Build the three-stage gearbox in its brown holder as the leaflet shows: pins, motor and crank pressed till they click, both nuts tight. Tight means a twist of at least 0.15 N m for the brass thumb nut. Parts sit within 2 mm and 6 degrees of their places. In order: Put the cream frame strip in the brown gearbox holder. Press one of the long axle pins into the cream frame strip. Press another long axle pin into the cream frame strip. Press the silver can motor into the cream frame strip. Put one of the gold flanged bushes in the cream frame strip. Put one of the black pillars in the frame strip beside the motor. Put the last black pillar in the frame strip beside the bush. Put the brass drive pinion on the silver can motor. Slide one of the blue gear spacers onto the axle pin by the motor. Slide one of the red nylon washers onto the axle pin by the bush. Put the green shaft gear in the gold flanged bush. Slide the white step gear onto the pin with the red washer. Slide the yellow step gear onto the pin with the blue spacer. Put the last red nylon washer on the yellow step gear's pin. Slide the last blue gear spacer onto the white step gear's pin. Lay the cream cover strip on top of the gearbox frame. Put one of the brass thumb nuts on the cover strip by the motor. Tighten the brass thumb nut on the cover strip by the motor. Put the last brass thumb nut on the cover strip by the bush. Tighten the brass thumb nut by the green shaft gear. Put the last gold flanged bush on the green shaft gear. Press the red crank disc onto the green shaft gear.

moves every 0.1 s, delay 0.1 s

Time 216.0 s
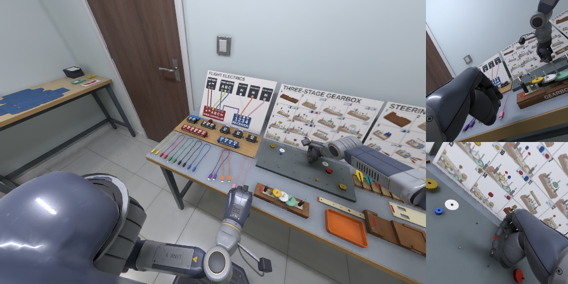C546 R617640359502600503536497593002t517534607i519556608m506545564r490542558l478541552e615564258 L533629307539565566481575437000t521456580i518452625m506457574r490460566l478462560e431634265

R498478497e502488496
R494479494500499500500e503489495
R488482490e504487492
R481490484500498500500e504485491
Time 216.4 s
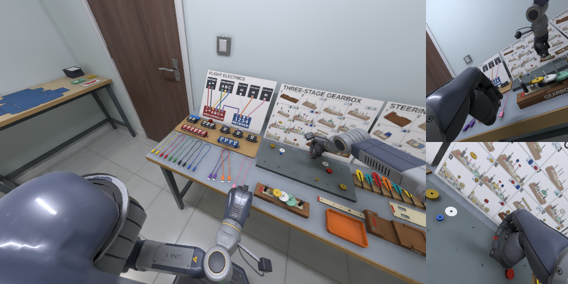C546 R616631358502600503535496593002t517534607i519556608m506545564r490542558l478541552e617558255 L533629307539565566481575437000t521456580i518452625m506457574r490460566l478462560e431634265

R474495477
R467496472499498501500
R463495469499498501500
R462495467500498500500e503485488
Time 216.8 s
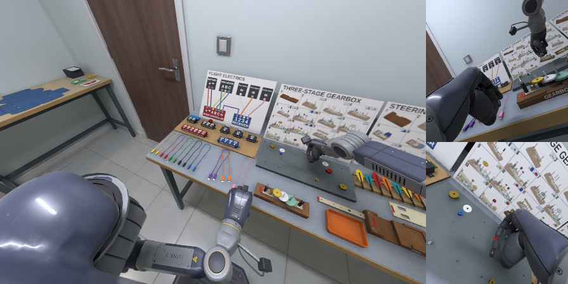C546 R606629349501600503533497594002t517534607i519556608m506545564r490542558l478541552e619553251 L533629307539565566481575437000t521456580i518452625m506457574r490460566l478462560e431634265

R462495467500498500500e502485489
R462496467499498500500e501489492
R461496468499497500500e500492495
R462496468499497500500e500493496
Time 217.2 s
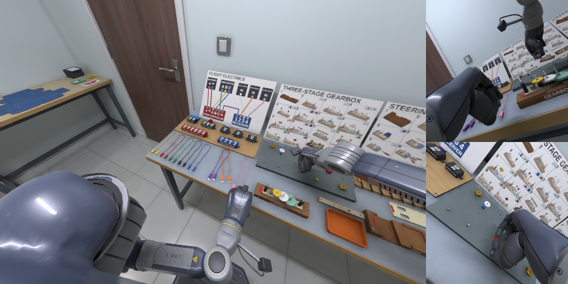C546 R587627333501600503530497595002t517534607i519556608m506545564r490542558l478541552e620546245 L533629307539565566481575437000t521456580i518452625m506457574r490460566l478462560e431634266

R462496468499498501500e499496499
R462497468499498501500e499497501
R465498470500498500500e498497504
R470500474500498500500e496498507
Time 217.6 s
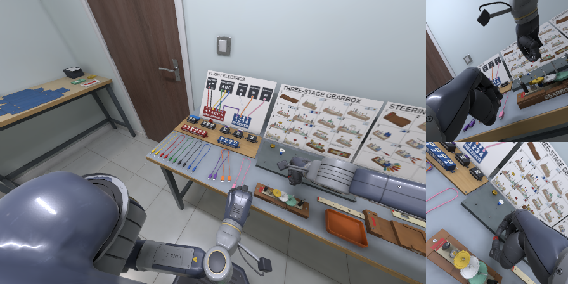C546 R571625319501600503527497596002t517534607i519556608m506545564r490542558l478541552e620544245 L533629307539565566481575437000t521456580i518452625m506457574r490460566l478462560e431634266

R477503481499498500500e497503508
R486508488e498507508
R493508494
R497505498
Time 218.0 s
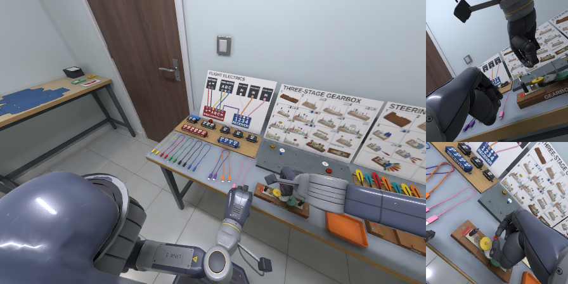C546 R563627312501600502525498597002t517534607i519556608m506545564r490542558l478541552e619546248 L533629307539565566481575437000t521456580i518452625m506457574r490460566l478462560e431634266

R499501499
hold
hold
R499505499
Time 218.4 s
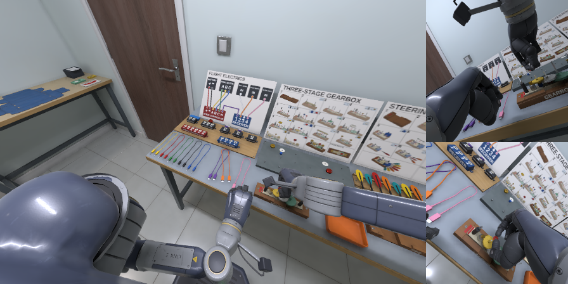C546 R563628312501600502525498597002t517534607i519556608m506545564r490542558l478541552e619546249 L533629307539565566481575437000t521456580i518452625m506457574r490460566l478462560e431634266

R498509499
R499508499
R499505499
R499503499
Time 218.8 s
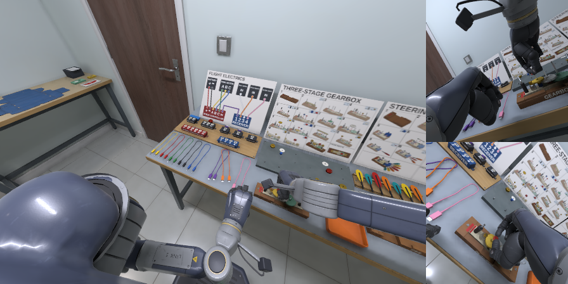C546 R562631312501600502525498597002t517534607i519556608m506545564r490542558l478541552e619549250 L533629307539565566481575437000t521456580i518452625m506457574r490460566l478462560e431634266

R499502499
hold
hold
R500498500
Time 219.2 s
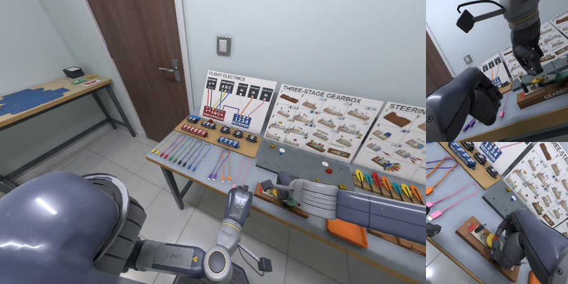C546 R562632312501600502525498597002t517534607i519556608m506545564r490542558l478541552e619550250 L533629307539565566481575437000t521456580i518452625m506457574r490460566l478462560e431634266

R500496500
R500494499
R499494499
R499494499
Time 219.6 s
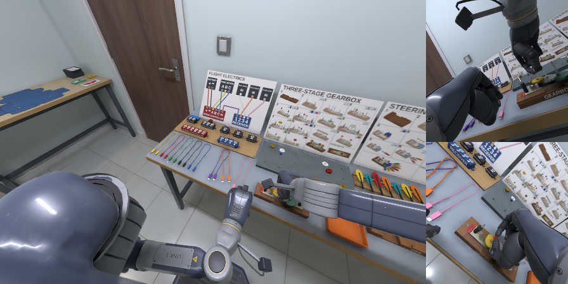C546 R563630312501600502525498597002t517534607i519556608m506545564r490542558l478541552e619549249 L533629307539565566481575437000t521456580i518452625m506457574r490460566l478462560e431634266

R499494499
hold
hold
hold
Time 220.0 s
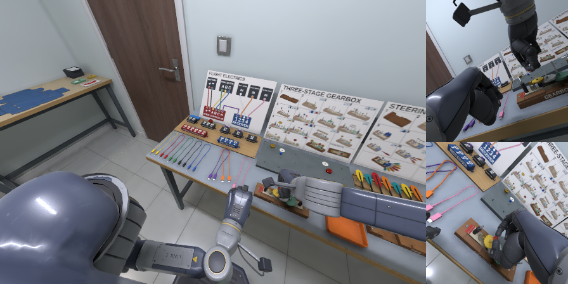C546 R562628312501600502525498597002t517534607i519556608m506545564r490542558l478541552e619548249 L533629307539565566481575437000t521456580i518452625m506457574r490460566l478462560e431634266

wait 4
R500504500e499501502
R499509499e499504504
R499508499
R499504499
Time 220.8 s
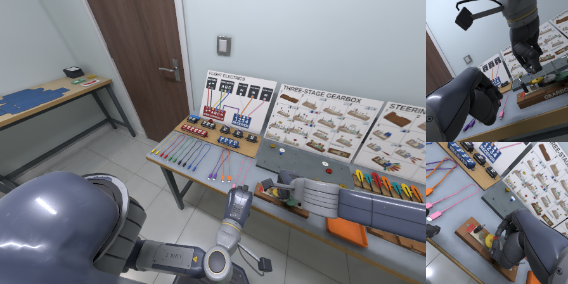C546 R562631312501600502525498597002t517534607i519556608m506545564r490542558l478541552e619549250 L533629307539565566481575437000t521456580i518452625m506457574r490460566l478462560e431634266

R499502500
R499502500
hold
hold
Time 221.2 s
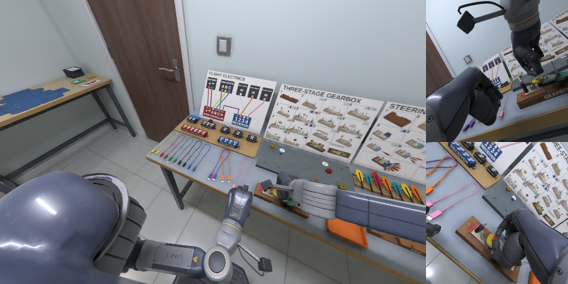C546 R562632312501600502525498597002t517534607i519556608m506545564r490542558l478541552e619550250 L533629307539565566481575437000t521456580i518452625m506457574r490460566l478462560e431634266

hold
R500502499
R500504499
R501504499
R501503499
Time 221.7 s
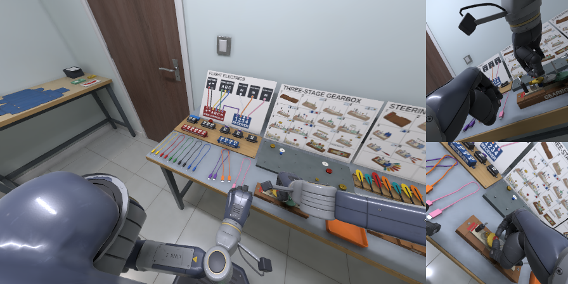C546 R563634312501600502525498597002t517534607i519556608m506545564r490542558l478541552e619551250 L533629307539565566481575437000t521456580i518452625m506457574r490460566l478462560e431634266

R500502499
hold
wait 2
Rt500502499i500498499
Rt501500500i500499500
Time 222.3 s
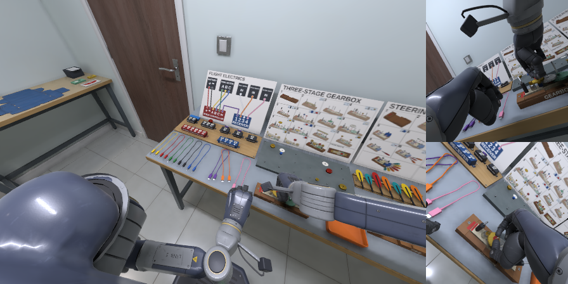C546 R563634312501600502525498597002t517534607i519556608m506545564r490542558l478541552e619552250 L533629307539565566481575437000t521456580i518452625m506457574r490460566l478462560e431634266

Rt500498500i500502500
Rt500497500i500503500
Rt500495501i500506500m500500501
Rt500496500i499507500m500499505r500499504l501498502
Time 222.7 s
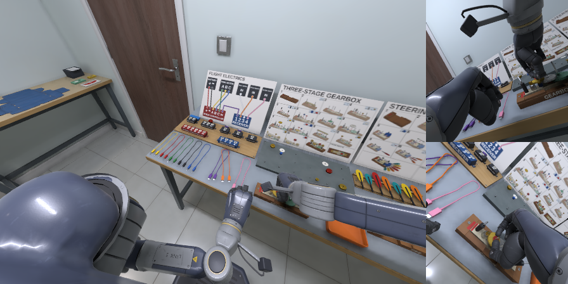C546 R563634312501600502525498597005t518532607i519558608m506545564r490542558l478541552e619552250 L533629307539565566481575437000t521456580i518452625m506457574r490460566l478462560e431634266

Rt500498500m500499507l501498503
Rt500500499m500499507l500498506
Rm500500505r500500502
Rm500500503r500500502l500500503
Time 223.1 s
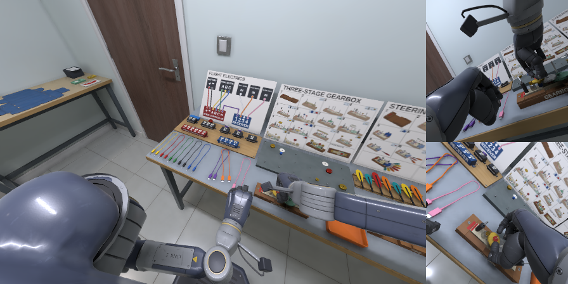C546 R563634312501600502525498597010t518529607i518564608m506543572r490541562l479539556e619552250 L533629307539565566481575437000t521456580i518452625m506457574r490460566l478462560e431634266

Rr500500502l501500502
Rm500500501r500500502
Rr500500502
Rr500500502l500500501
R500496499
R500489499
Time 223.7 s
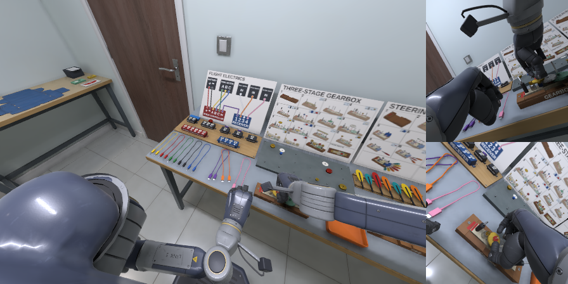C546 R563634312501600502525498597010t518529606i518565608m506543574r490541565l479539559e619551250 L533629307539565566481575437000t521456580i518452625m506457574r490460566l478462560e431634266

R499482500
R499478501e499483495
R502481505500499500500e498483495
R505488511500498500500e499489496
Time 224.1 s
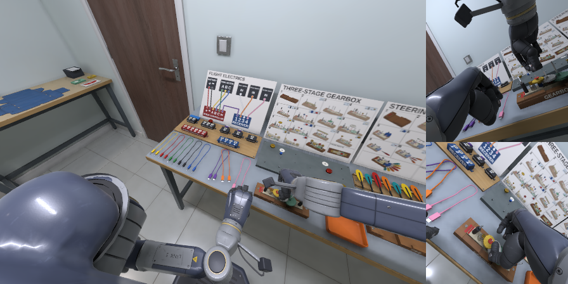C546 R563627313501600502525498597010t518529606i518565608m506543574r490541566l479539560e619545248 L533629307539565566481575437000t521456580i518452625m506457574r490460566l478462560e431634266

R508495519500496500500e499496499
R511499526500495500500e500500501
R515502533501493500500e499503504
R517503539501492500500e498505507
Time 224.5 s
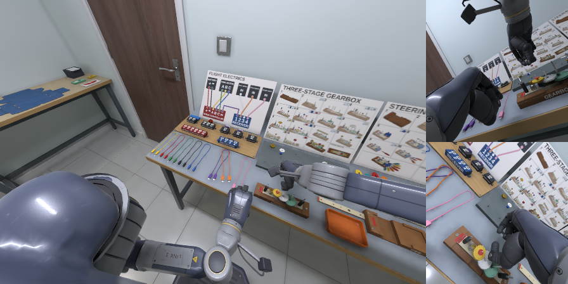C546 R567625322501600502518498598010t518529606i518565608m506543574r490541566l479539560e618544248 L533629307539565566481575437000t521456580i518452625m506457574r490460566l478462560e431634266

R519503543501491500500e496506511
R519503544501491500500
R520502544501491500500
R519503544501491500500
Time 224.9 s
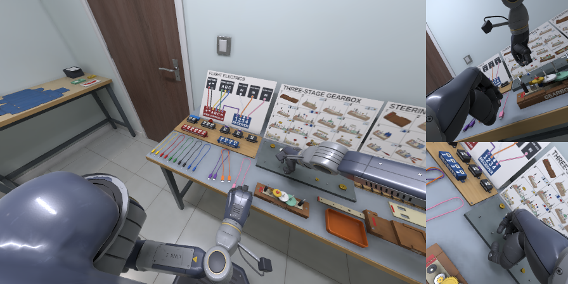C546 R576627341500600502505498600010t518529606i518565608m506543574r490541566l479539560e616548254 L533629307539565566481575437000t521456580i518452625m506457574r490460566l478462560e431634265

R518502542501492500500e492519519
R516502538501493500500
R514502532501493499500
R511503525500494499500
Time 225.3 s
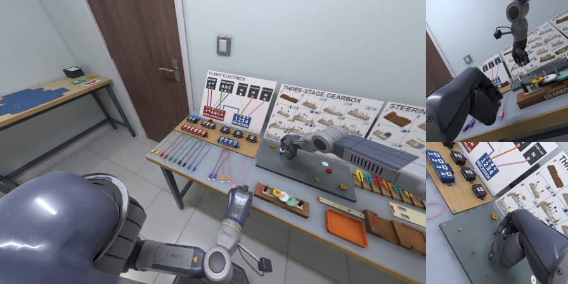C546 R583628359499600503493497600010t518529606i518565608m506543574r490541566l479539560e613558262 L533629307539565566481575437000t521456580i518452625m506457574r490460566l478462560e431634265

R509506519500496500500
R506510514501496500500
R504514510
R502517505501498500500
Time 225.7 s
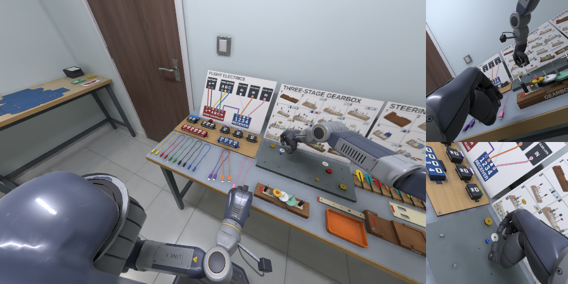C546 R587631367499600503486497599010t518529606i518565608m506543574r490541566l479539560e610566266 L533629307539565566481575437000t521456580i518452625m506457574r490460566l478462560e431634265

R500514502e496507504
R500506500e498502502
hold
hold
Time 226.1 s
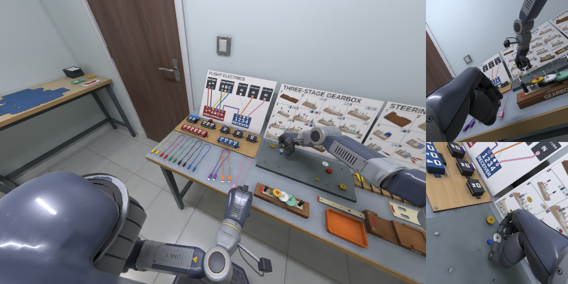C546 R588636368499600503485496599010t518529606i518565608m506543574r490541566l479539560e609568267 L533629307539565566481575437000t521456580i518452625m506457574r490460566l478462560e431634265

hold
R499505499
R499511498
R499513498
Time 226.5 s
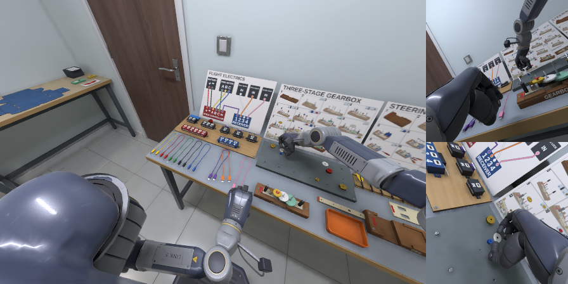C546 R587638368499600503485496599010t518529606i518565608m506543574r490541566l479539560e609570267 L533629307539565566481575437000t521456580i518452625m506457574r490460566l478462560e431634265

R500510499
R499507499
R499504499
hold
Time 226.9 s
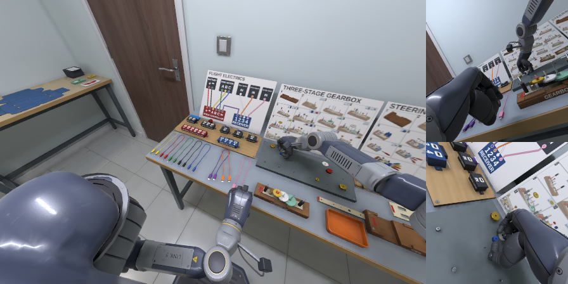C546 R587642368499600503485496599010t518529606i518565608m506543574r490541566l479539560e608572267 L533629307539565566481575437000t521456580i518452625m506457574r490460566l478462560e431634265

R500500499
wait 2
Rt500504500i501495499
Rt500505500i501494499
hold
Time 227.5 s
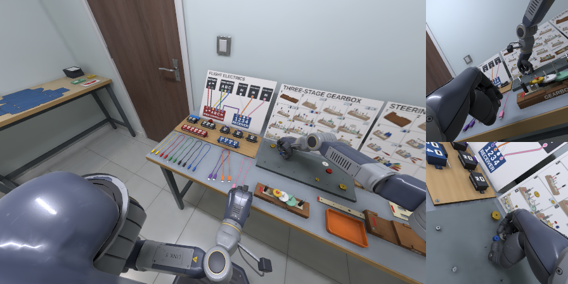C546 R588643368499600504485496599007t518531606i518562608m506543574r490541566l479539560e608572267 L533629307539565566481575437000t521456580i518452625m506457574r490460566l478462560e431634265

Ri500495500
Ri500496500
Rt500502500i500495500
Rt500498500i500499500
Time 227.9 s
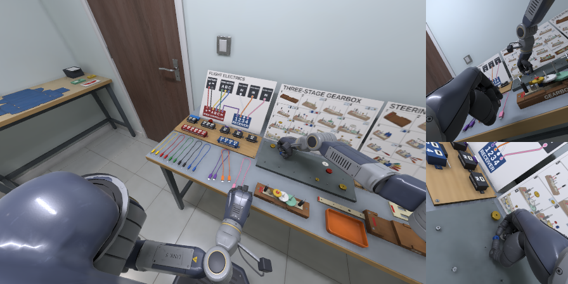C546 R588643368499600504485496599001t518534606i518557608m506543574r490541566l479539560e608572267 L533629307539565566481575437000t521456580i518452625m506457574r490460566l478462560e431634265

Rt500501499i500498499m500500499r500500499l500500499
Rt501503497i501497497m500500497r500500497l501500497
Rt500503498i500498498
Rt500504499i501496499m500500497r500500497
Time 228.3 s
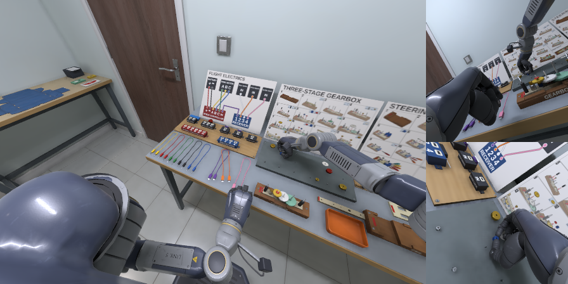C546 R588643368499600504485496599000t518535605i519557607m506543571r490541563l479539557e608572267 L533629307539565566481575437000t521456580i518452625m506457574r490460566l478462560e431634265

Ri501495498m500500497r500500497l500500497
Rm500500497
R499499499t500504498i501495497m500500497r500500497
R499496499m500500497r500500497l501501498
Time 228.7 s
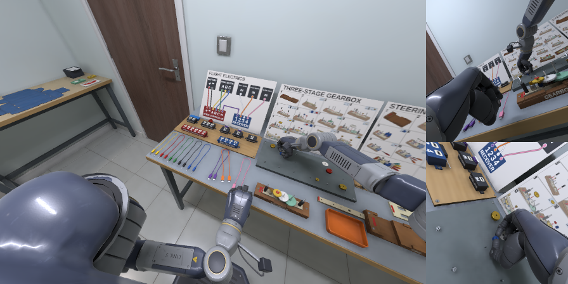C546 R588642368499600503485496599000t518534606i519556608m507543568r490540560l479539555e608572267 L533629307539565566481575437000t521456580i518452625m506457574r490460566l478462560e431634265

R500491500
R500488500m500500497r500501498l500501498
R499487499
R499483498e501489501
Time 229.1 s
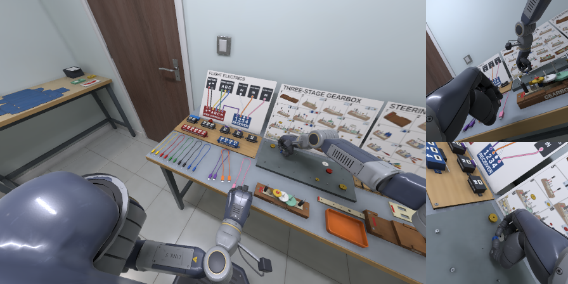C546 R587638368499600504485496599000t518534606i519556608m507543565r491541558l479540552e609570266 L533629307539565566481575437000t521456580i518452625m506457574r490460566l478462560e431634265

R499478498m500501498r499501498l500501499e501484501
R499478495500501500500e504485496
R496482489
R493489481
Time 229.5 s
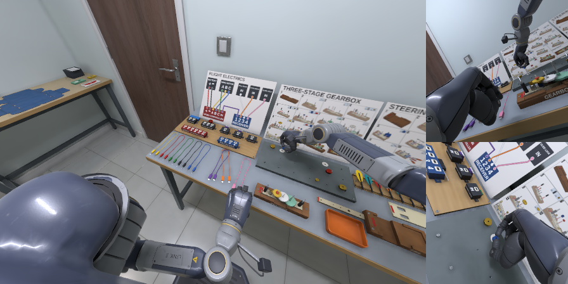C546 R587630366499600503486496599001t518534606i519556608m507544563r490542556l478541551e611563264 L533629307539565566481575437000t521456580i518452625m506457574r490460566l478462560e431634265

R491492473
R488495463500501500500e514479478
R485495456e514475474
R483494453499501501500e512477474
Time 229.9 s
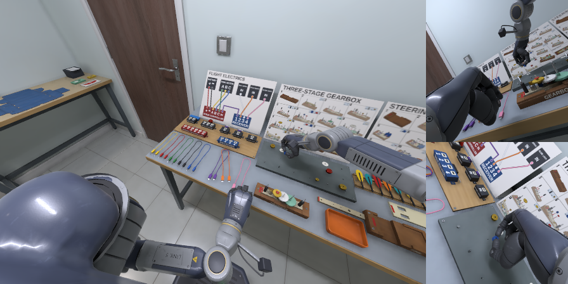C546 R582627351500600504487496599001t518534606i519556608m507544563r490542556l478541551e617554255 L533629307539565566481575437000t521456580i518452625m506457574r490460566l478462560e431634265

R483495452499501501500e510480474
R484495452499501501500e508481474
R483495452499501501500e508486473
R483496452e511501471
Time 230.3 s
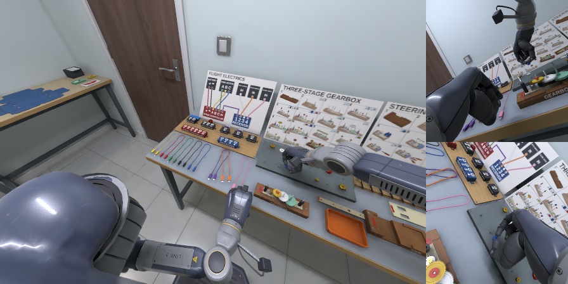C546 R575625331498600503489496599001t518534606i519556608m507544563r490542556l478541551e621546243 L533629307539565566481575437000t521456580i518452625m506457574r490460566l478462560e431634266

R484497454499501500500e511509472
R486499460e510516475
R488500467499501500500e509517478
R491505477e505514488
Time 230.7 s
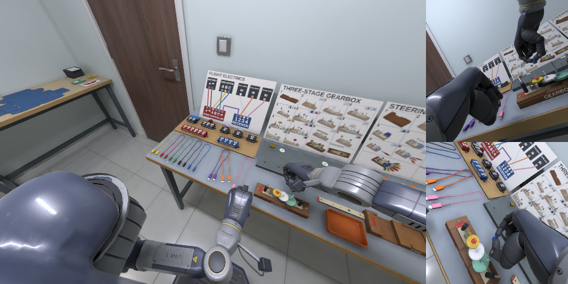C546 R569624313498600503490497599001t518534606i519556608m507544563r490542556l478541551e626552231 L533629307539565566481575437000t521456580i518452625m506457574r490460566l478462560e431634266

R494508487e503509495
R497506494e501504499
R499502498500500500500e500501500
hold
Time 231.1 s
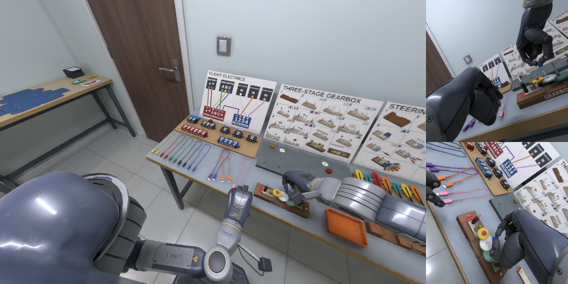C546 R568627310498600503491497600001t518534606i519556608m507544563r490542556l478541551e626555230 L533629307539565566481575437000t521456580i518452625m506457574r490460566l478462560e431634266

hold
R498505500
R498509500
R498508500
R499505500
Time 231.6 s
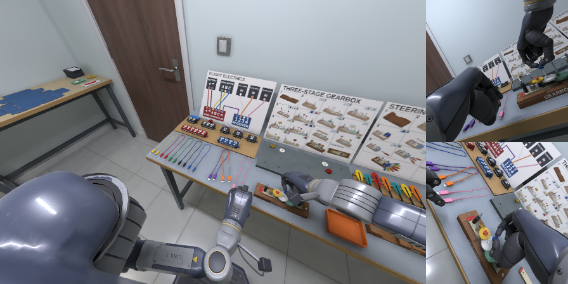C546 R568630310498600503491497600001t518534606i519556608m507544563r490542556l478541551e627557230 L533629307539565566481575437000t521456580i518452625m506457574r490460566l478462560e431634266

R499503499
R499502499
hold
hold
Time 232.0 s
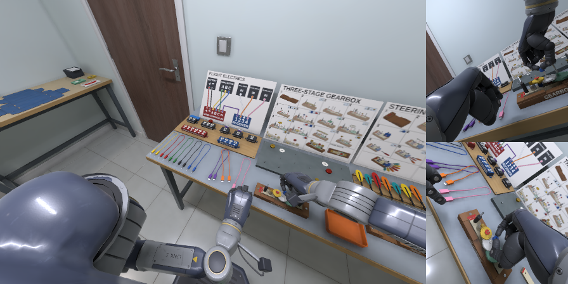C546 R568631310498600503491497600001t518535606i519556608m507544563r490542556l478541551e627558231 L533629307539565566481575437000t521456580i518452625m506457574r490460566l478462560e431634266

R500499499
R500497499t501503499i501494497m500501500r500501499l500501499
R499495499
R499493499
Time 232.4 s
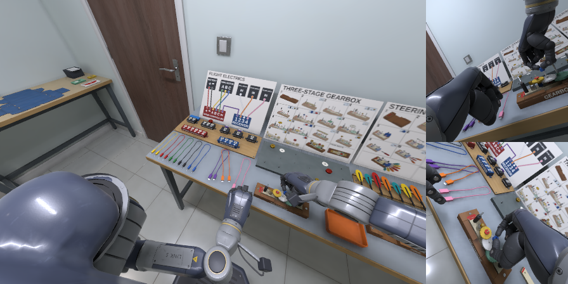C546 R568630310498600503491497600001t518534606i519556608m507545563r490542556l478542551e627557230 L533629307539565566481575437000t521456580i518452625m506457574r490460566l478462560e431634266

R499493500
R499494500
hold
hold
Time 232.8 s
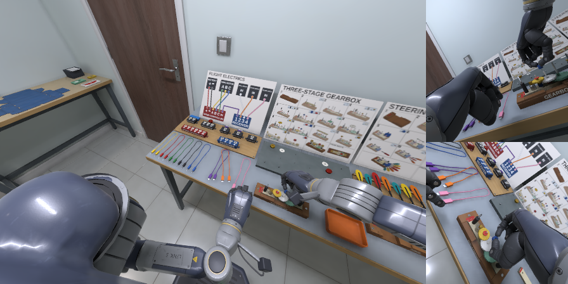C546 R568628310498600503490497600001t519534606i519555608m507545563r490543555l478542550e626556230 L533629307539565566481575437000t521456580i518452625m506457574r490460566l478462560e431634266

hold
R500503499500500503500
R500507499501500505500
R500507499501500504500
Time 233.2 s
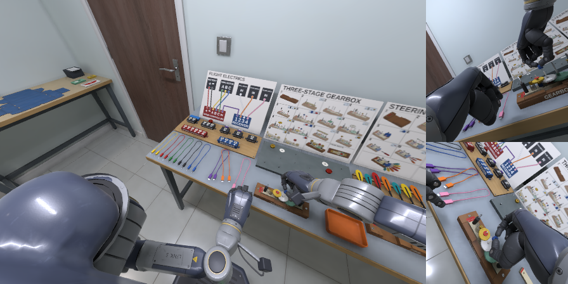C546 R568629310494600503491496599001t519534606i519555608m507545563r490543555l478542550e627558228 L533629307539565566481575437000t521456580i518452625m506457574r490460566l478462560e431634266

R500504499e500501499
R499502499
R499502500
hold
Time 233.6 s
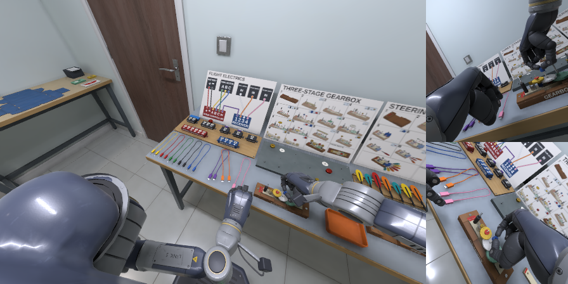C546 R568631310493600503491496599001t519534606i519555608m507545563r490543555l478542550e627558228 L533629307539565566481575437000t521456580i518452625m506457574r490460566l478462560e431634266

R499500499
hold
hold
R499502499
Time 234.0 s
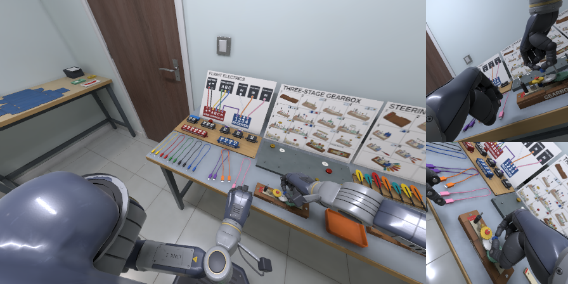C546 R568631310493600503491496599001t519534606i519555608m507545563r490543555l478542550e627558228 L533629307539565566481575437000t521456580i518452625m506457574r490460566l478462560e431634266

R500505499
R500506500
R500506500
R500506500
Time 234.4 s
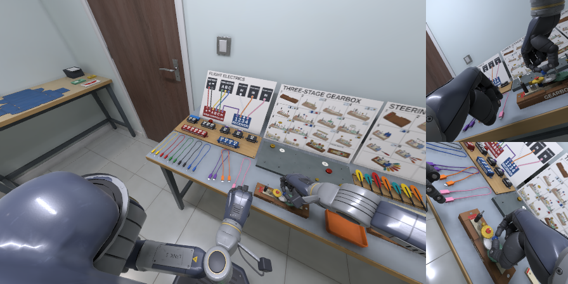C546 R568633310493600503491496599001t519534606i519555608m507545563r490543555l478542550e627561228 L533629307539565566481575437000t521456580i518452625m506457574r490460566l478462560e431634266

R500504500
hold
R499500499
hold
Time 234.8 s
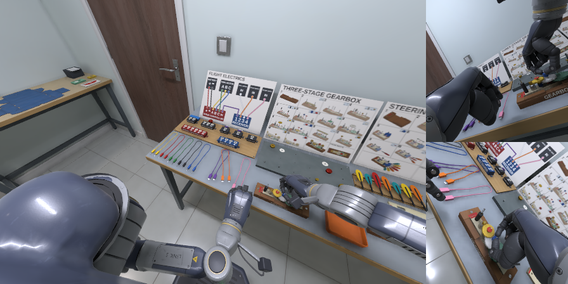C546 R568634310493600503491496599001t519534606i519555608m507545563r490543555l478542550e627562228 L533629307539565566481575437000t521456580i518452625m506457574r490460566l478462560e431634266

hold
hold
hold
hold
